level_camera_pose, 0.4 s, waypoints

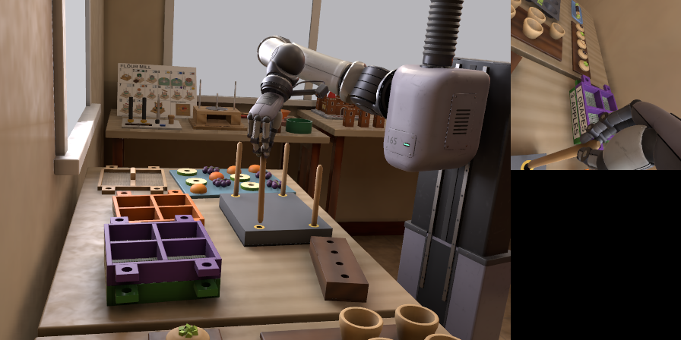R 35 226 1023, -2 100 -3, -46 -3 -89, 4, tips 13 32 104, 20 46 105, 5 49 105, -8 36 47. Base. Camera 420, 2 25 97, 100 -7 0
R509556506498600497454497411004t500500500i500500500m500500500r500500500 B500500500

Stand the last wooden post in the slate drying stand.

R510559506495600498454496411000t501509497i499495498m500495498
